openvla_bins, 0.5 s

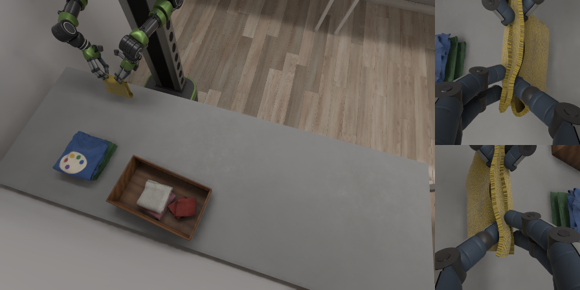R -590 -366 1067, 37 82 43, -23 53 -82, 1, tips 0 -10 147, 12 5 148, -12 10 147. L -507 -342 1059, -65 54 53, 22 -53 82, 3, tips 0 10 147, 12 -9 148, -12 -10 147. Base. Camera 1835, 1 -34 -94

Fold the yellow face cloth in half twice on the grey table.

129 123 122 123 126 129 0 128 128 128 128 128 128 128 128 128 129 123 122 123 126 129 0 128 128 128 128 128 128 128 128 128 128 128 128
